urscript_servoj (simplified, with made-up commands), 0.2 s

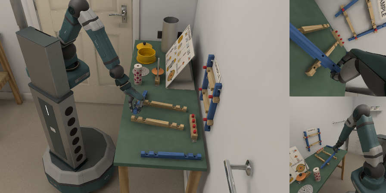R joints 90 23 125 -8 -30, 53 -513 107, -30 -12 -95, 39 -92 0, 7, tips 16 31 124, 16 62 126, 7 45 64. Torso joints 607. Base. Camera -767 -1140 1095, 62 43 -65, 59 -81 2
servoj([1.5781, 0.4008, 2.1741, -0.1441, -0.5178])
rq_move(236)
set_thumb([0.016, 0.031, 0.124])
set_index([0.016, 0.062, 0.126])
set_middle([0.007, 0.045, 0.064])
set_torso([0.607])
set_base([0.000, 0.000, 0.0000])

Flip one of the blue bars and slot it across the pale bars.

servoj([1.5940, 0.4483, 2.1683, -0.1937, -0.5410])
rq_move(255)
set_thumb([0.016, 0.037, 0.123])
set_index([0.017, 0.056, 0.124])
set_base([0.000, 0.000, -0.0003])
